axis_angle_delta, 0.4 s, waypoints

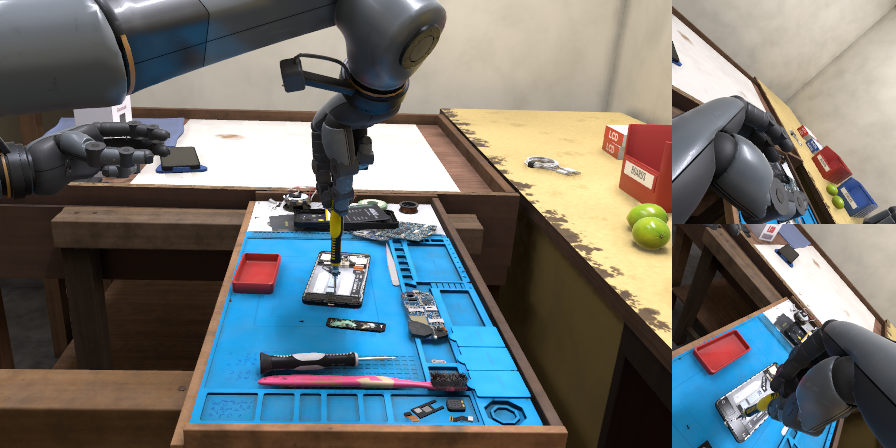R 723 -149 133, 3 1 -100, 12 99 2, 4, tips 16 34 123, 24 56 125, 6 54 124, -14 43 56. L 549 23 159, 89 -45 -2, -45 -89 -5, 43, tips 17 -17 124, 26 -76 125, 6 -76 125, -13 -40 67. Camera 451 -746 353, 39 85 -36, 91 -40 3

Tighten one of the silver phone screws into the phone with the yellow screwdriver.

right position: -0.2 0.0 -0.1; gripper: 0.0; thumb: 0.0 0.8 -0.2; index: 0.0 -0.5 -0.2; middle: 0.0 -0.5 -0.2; ring: 0.0 0.0 0.0
left position: 0.0 0.0 0.0; thumb: 0.0 0.0 0.0; index: 0.0 0.0 0.0; middle: 0.0 0.0 0.0; ring: 0.0 0.0 0.0
